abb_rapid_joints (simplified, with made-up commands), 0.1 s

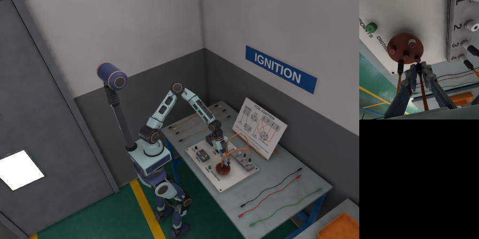R joints -12 55 -62 115 53 29 22, 376 -374 123, -5 -43 -90, 99 -15 2, 14. Torso joints 398. Base. Camera -427 -1193 1518, 39 66 -65, 79 -60 -14
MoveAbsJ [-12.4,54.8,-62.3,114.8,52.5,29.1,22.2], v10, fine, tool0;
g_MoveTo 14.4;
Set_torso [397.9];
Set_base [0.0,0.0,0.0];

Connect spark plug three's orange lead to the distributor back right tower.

MoveAbsJ [-11.9,55.2,-61.8,114.4,52.6,29.4,22.2], v30, fine, tool0;
g_MoveTo 0.5;
Set_base [-0.1,0.0,0.0];
